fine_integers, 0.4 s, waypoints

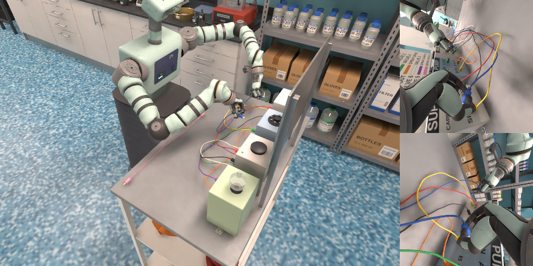R 557 -33 116, 45 -8 -89, 15 99 -1, 3, tips 14 28 90, 15 49 92, 5 38 53. L 567 173 107, 45 11 -89, -21 98 1, 2, tips 15 -29 90, 15 -49 91, 5 -38 52. Base. Camera 888 -904 864, -39 62 -68, 84 55 1
55700,-3269,11558,1956,26567,-600,316,1431,2805,9022,1531,4929,9164,549,3834,5268,56676,17275,10671,-2851,26463,814,211,1469,-2867,8992,1532,-4903,9128,512,-3773,5234,0,0,0

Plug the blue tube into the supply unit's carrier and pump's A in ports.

60865,-1528,10972,-79,26594,10,0,1572,3963,8423,1740,3856,8525,551,3798,5286,60597,17301,10870,-245,26602,41,0,1570,-3866,8487,1715,-3897,8524,512,-3775,5226,17,-3,-2
